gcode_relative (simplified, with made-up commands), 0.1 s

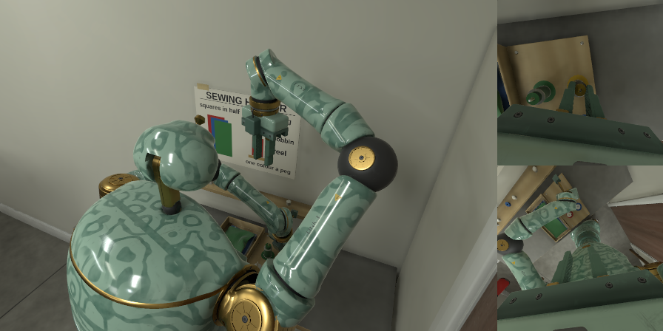R 315 -18 1354, 0 0 -100, -13 -99 0, 30. L 495 -6 869, 34 -2 -94, -7 -100 0, 19. Base. Camera -196 -446 1749, 62 58 -53, 68 -73 1

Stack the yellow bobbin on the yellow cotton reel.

T2 G91 G1 X-0.6 Y-0.1 Z-0.5 A0.0 B0.0 C0.0 S34.5
